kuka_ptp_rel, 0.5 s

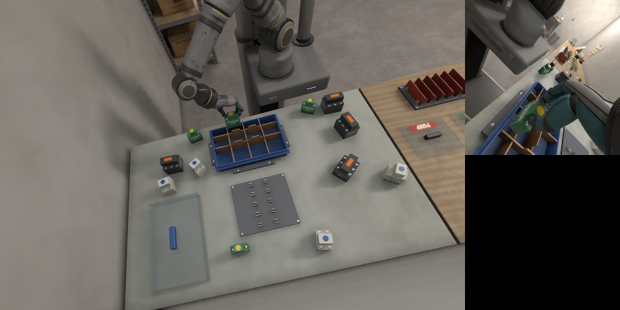R joints 56 22 0 106 20 85 -154, 264 -222 135, 0 1 -100, 1 100 1, 23, tips 13 21 104, 17 56 105, 4 56 105. Torso joints 535. Base. Camera 781 -211 773, -48 -5 -87, 19 97 -17

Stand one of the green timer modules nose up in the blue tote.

PTP_REL {A1 -0.16, A2 4.53, A3 0.43, A4 0.20, A5 -0.03, A6 -4.05, A7 -2.50}
GRIP(8.2)
